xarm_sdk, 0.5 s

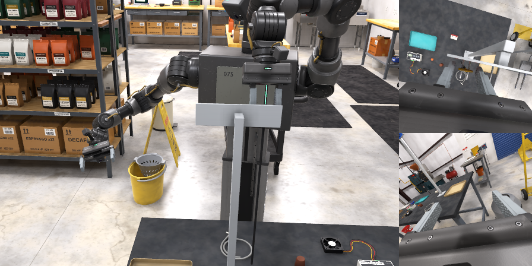R 293 -539 148, 88 46 -7, 44 -87 -24, 110. L 597 102 528, 37 7 -93, 19 -98 0, 44. Base. Camera 1435 141 840, -89 -21 -40, -24 97 1
right.set_servo_cartesian([292.8, -539.5, 148.2, -106.4, -75.5, -46.5])
right.set_gripper_position(850)
left.set_servo_cartesian([596.9, 101.9, 527.6, -180.0, -22.1, 11.2])
left.set_gripper_position(342)
base.move(0.0, 0.0, 0.0)

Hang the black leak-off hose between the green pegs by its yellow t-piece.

right.set_servo_cartesian([292.4, -539.7, 148.2, -106.2, -75.5, -46.6])
left.set_servo_cartesian([596.9, 102.1, 525.7, -180.0, -22.2, 11.1])
left.set_gripper_position(172)
base.move(-0.1, 0.0, 0.0)
